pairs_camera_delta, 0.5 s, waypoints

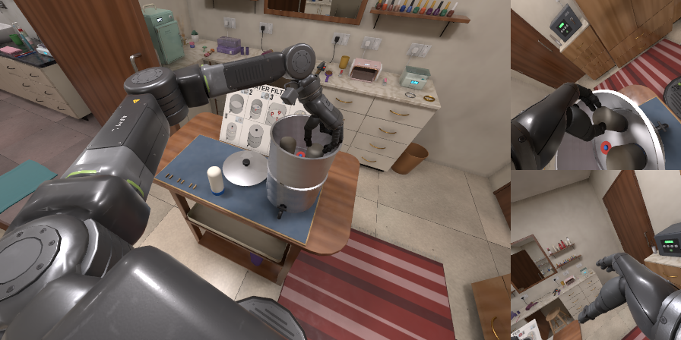R 491 92 64, -15 -52 84, 92 -38 -7, 96, tips 15 -12 123, 21 106 124, 4 106 125, -13 107 122, -28 104 102. L 177 -70 545, -2 65 76, -92 -30 24, 31, tips 15 -23 124, 24 -69 125, 6 -70 126, -10 -40 66, -22 -40 59. Base. Head 30 48. Camera 1472, 2 -66 -75

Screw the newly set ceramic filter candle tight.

R: position x=+2 y=-1 z=+1 rotation rx=-0.1 ry=+0.0 rz=+0.0 thumb thumb_x=+0 thumb_y=+0 thumb_z=+0 index index_x=+0 index_y=+0 index_z=+0 ring ring_x=+0 ring_y=+0 ring_z=+0 | L: position x=+1 y=-3 z=-3 rotation rx=-1.1 ry=+21.9 rz=+25.1 grip=-7 thumb thumb_x=-1 thumb_y=-5 thumb_z=+0 index index_x=+0 index_y=+1 index_z=+0 middle middle_x=+0 middle_y=+3 middle_z=+0 ring ring_x=+0 ring_y=+0 ring_z=+0 little little_x=+1 little_y=+0 little_z=-1 | base forward=+0 left=+0 turn_left=+0.0
